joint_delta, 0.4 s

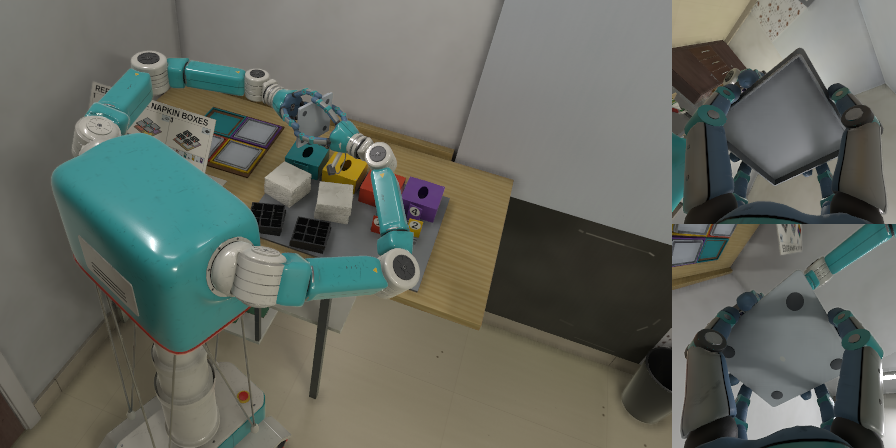R joints 60 40 -37 93 -47 43 117, 493 -7 1206, 0 100 1, -14 -1 99, 117, tips 0 -67 124, 65 0 124, 0 64 124, -67 0 124. L joints 80 53 -71 93 3 34 8, 494 4 1204, -1 -100 0, 99 -1 -15, 119, tips 0 66 124, 65 0 124, 0 -67 124, -65 0 124. Torso joints 467. Base. Camera -424 -781 2023, 58 42 -70, 66 -75 9

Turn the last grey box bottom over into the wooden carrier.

R500500501500501501499485t500507501i489496502m500493501r511496503 L500500500501500500500485t500495501i489500502m500510502r511500502 B495504465
